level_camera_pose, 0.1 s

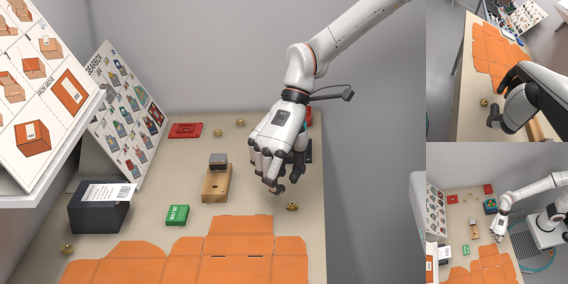R 95 824 1399, -1 100 0, -61 -1 -79, 16, tips 24 40 155, 24 93 157, 9 61 105, -14 57 94, -30 55 85. Base. Camera 1677, -4 44 90, 100 9 0
R524706600499600500439499421016t500500500i500500500m500500500r500500500l500500500 B500500500

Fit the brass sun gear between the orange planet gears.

R523707599498600499439498421016r500501499l500500499
